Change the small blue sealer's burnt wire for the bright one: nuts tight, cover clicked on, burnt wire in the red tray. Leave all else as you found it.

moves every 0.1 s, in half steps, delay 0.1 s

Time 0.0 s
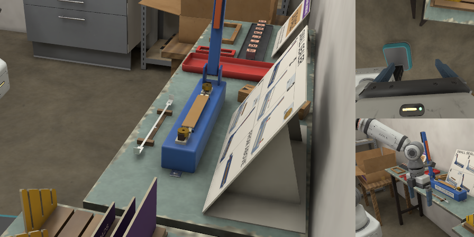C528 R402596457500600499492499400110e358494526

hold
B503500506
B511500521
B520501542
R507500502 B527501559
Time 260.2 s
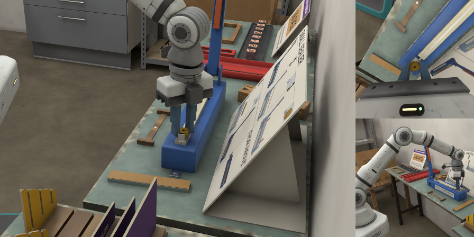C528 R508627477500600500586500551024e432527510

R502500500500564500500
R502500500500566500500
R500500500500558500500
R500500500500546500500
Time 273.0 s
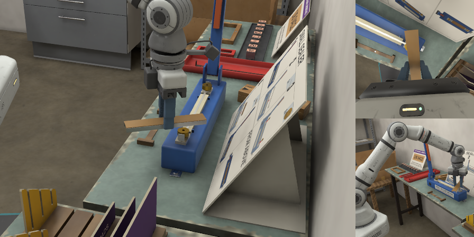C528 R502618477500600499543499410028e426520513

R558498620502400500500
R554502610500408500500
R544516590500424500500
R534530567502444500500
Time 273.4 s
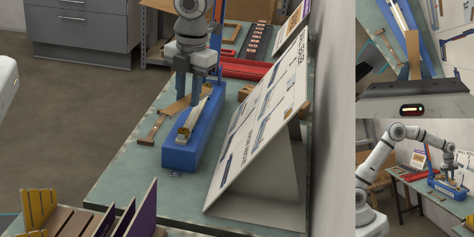C528 R512618497500600500586500449028e431522521

R517538538502468500500
R507536515
R500522502500498498500
hold
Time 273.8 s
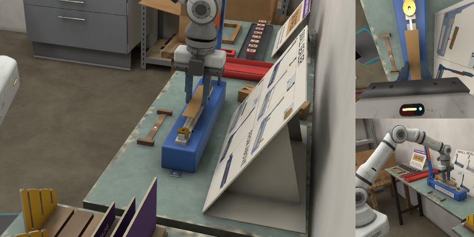C528 R517624507499600500597501474028e435526524

hold
hold
hold
R500504500
R500510500
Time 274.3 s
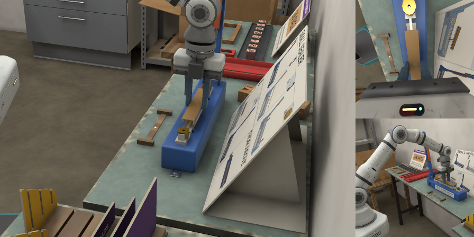C528 R516626507500600500597500474028e435526524

R500514500
R500514500
R500512500
R500512500
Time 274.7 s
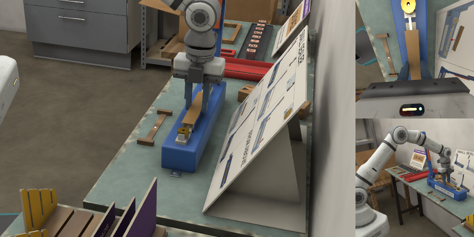C528 R517628507500600500597500474028e436527524

R500514500
R500518500
R500520500
R500526500
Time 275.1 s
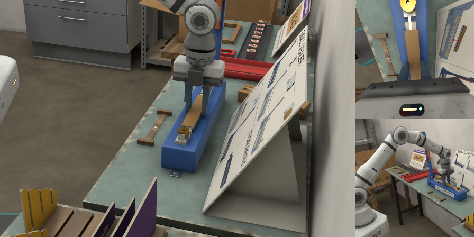C528 R517630507500600500597500474028e437528524

hold
hold
R500518500
R500510500
R500504500
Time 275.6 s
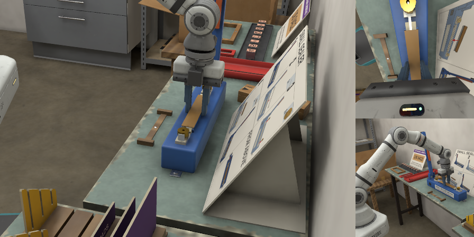C528 R517630507500600500597500474028e437528524

R500498500
hold
R500496500
hold
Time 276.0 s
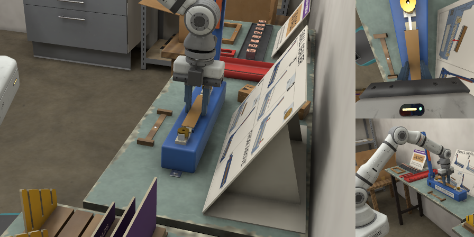C528 R517630507500600500597500474028e437527524

hold
R500496500502500500514
hold
hold
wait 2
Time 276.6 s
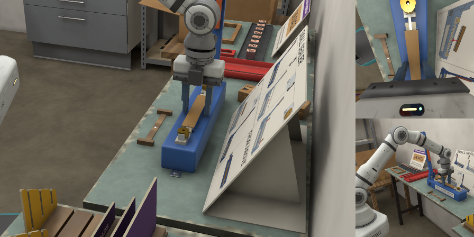C528 R517630507500600500597500474042e437527524

hold
R500484500500500500540
R500456500500500500540
R492420501500500500540
R480394503500500500540
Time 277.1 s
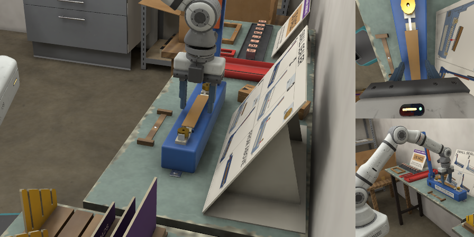C528 R517626507500600500597500474059e435526524

R455390508500500500540
R423404514500500500532
R398428520
R386454522
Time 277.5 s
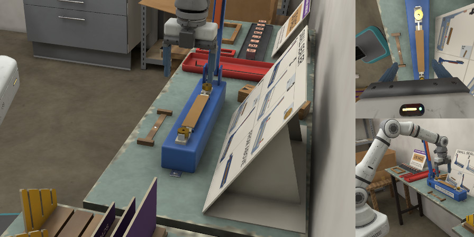C528 R508606508501600500597499474095e423514527

R392474521
R406484519
R426488515
R445490512
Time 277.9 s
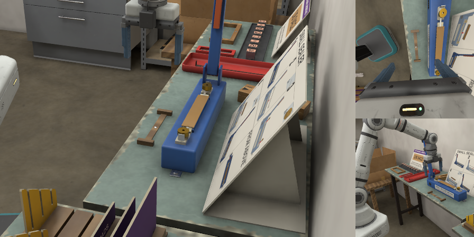C528 R487599512501600500597499474109e405502531

R467494506
R486498502
hold
hold
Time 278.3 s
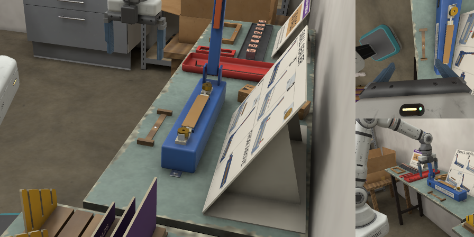C528 R479598514501600500597499474109e398499532

hold
hold
hold
hold
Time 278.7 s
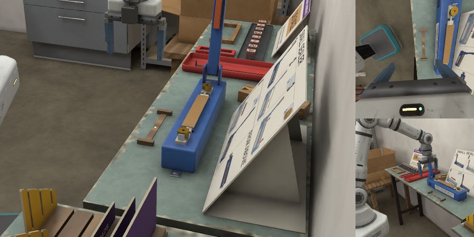C528 R480598514500600500597500474109e398499532

hold
hold
hold
hold
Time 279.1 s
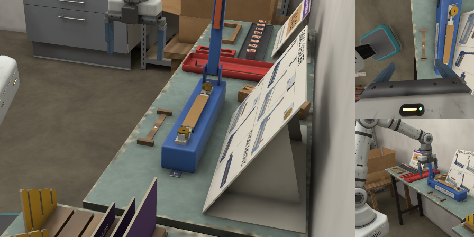C528 R480598514500600500597500474109e398499532

done
